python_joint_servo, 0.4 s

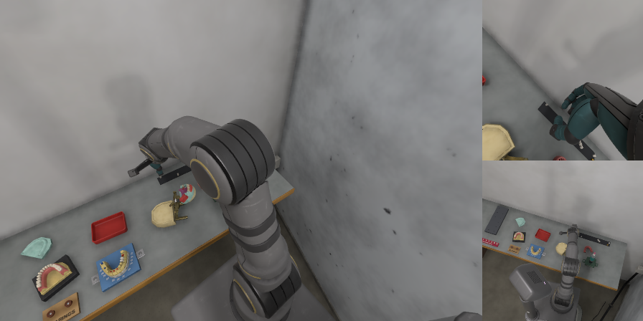R joints 2 13 6 113 -19 19 24, 527 33 143, -1 1 -100, 100 -7 -1, 8, tips 14 24 90, 15 54 91, 5 37 62. Torso joints 537. Base. Head -39 48. Camera 1 109 688, 52 -43 -74, -63 -78 0
arm.servo_j([0.030, 0.228, 0.111, 1.967, -0.323, 0.333, 0.419])
arm.gripper.move(0.008)
arm.move_thumb(0.014, 0.024, 0.090)
arm.move_index(0.015, 0.054, 0.091)
arm.move_middle(0.005, 0.037, 0.062)
torso.move(0.537)
base.move(0.000, 0.000, 0.000)
head.move(-0.682, 0.830)

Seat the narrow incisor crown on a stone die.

arm.servo_j([-0.240, 0.620, -0.295, 1.772, -0.581, 0.236, 1.051])
arm.gripper.move(0.009)
